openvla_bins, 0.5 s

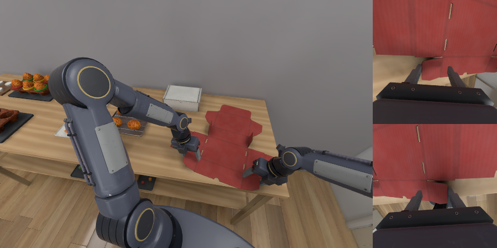R 278 227 642, -27 55 79, 89 46 -2, 66. L 22 147 711, 27 71 65, 89 8 -45, 65. Base. Camera 1528, 0 -66 -75

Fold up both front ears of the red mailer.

100 102 116 138 110 145 89 157 120 101 118 146 111 88 128 128 128
